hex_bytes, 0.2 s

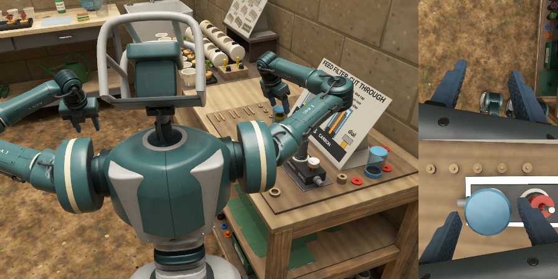R 245 648 1184, 30 94 17, 52 -1 -85, 68. L -435 599 998, -5 94 34, 99 0 13, 51. Base. Camera 834, -2 55 83, 100 4 0

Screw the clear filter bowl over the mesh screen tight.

8818157508827F1536617800800800800800800891800800800
